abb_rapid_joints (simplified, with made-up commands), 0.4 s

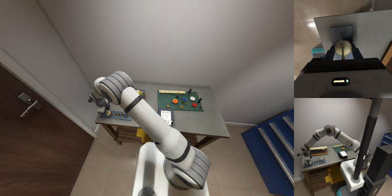R joints -60 54 82 0 44 -31, 375 544 34, 0 0 -100, 100 1 0, 53. Torso joints 520. Base. Head 8 51. Camera -1 160 746, 63 8 -77, 13 -99 0
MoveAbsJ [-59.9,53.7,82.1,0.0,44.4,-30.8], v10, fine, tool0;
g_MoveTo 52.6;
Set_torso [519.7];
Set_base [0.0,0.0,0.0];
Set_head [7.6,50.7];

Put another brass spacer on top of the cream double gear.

MoveAbsJ [-59.9,53.6,82.3,0.0,44.2,-30.9], v10, fine, tool0;
g_MoveTo 67.6;
Set_head [7.5,50.7];
